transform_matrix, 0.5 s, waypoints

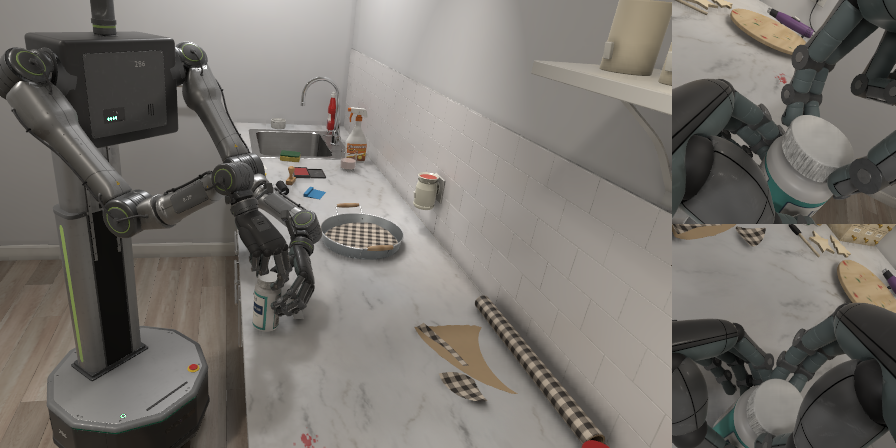R 783 -114 1046, 0 2 -100, 99 -17 0, 44, tips 17 22 148, 28 84 149, 8 84 149, -12 51 67, -26 49 61. L 783 -113 987, -22 -84 -50, -97 26 0, 56, tips 17 -16 148, 25 -90 149, 5 -91 149, -15 -86 145, -33 -87 130. Camera 1440 -909 1667, -48 78 -42, 83 55 8
right matrix: 0.168 0.986 0.001 0.783 0.986 -0.168 0.016 -0.114 0.016 -0.002 -1.000 1.046; gripper: 0.044; thumb: 0.017 0.022 0.148; index: 0.028 0.084 0.149; middle: 0.008 0.084 0.149; ring: -0.012 0.051 0.067; little: -0.026 0.049 0.061
left matrix: -0.130 -0.966 -0.224 0.783 -0.484 0.259 -0.836 -0.113 0.865 0.000 -0.501 0.987; gripper: 0.056; thumb: 0.017 -0.016 0.148; index: 0.025 -0.090 0.149; middle: 0.005 -0.091 0.149; ring: -0.015 -0.086 0.145; little: -0.033 -0.087 0.130

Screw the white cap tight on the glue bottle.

right matrix: 0.900 0.436 -0.006 0.782 0.436 -0.900 0.000 -0.113 -0.005 -0.002 -1.000 1.046; gripper: 0.030; thumb: 0.021 0.042 0.144; index: 0.027 0.074 0.147; middle: 0.007 0.073 0.146; little: -0.025 0.048 0.061
left matrix: -0.125 -0.970 -0.209 0.784 -0.481 0.243 -0.842 -0.113 0.868 -0.005 -0.497 0.988; gripper: 0.042; thumb: 0.020 -0.058 0.137; index: 0.024 -0.067 0.144; middle: 0.005 -0.076 0.145; ring: -0.015 -0.082 0.144
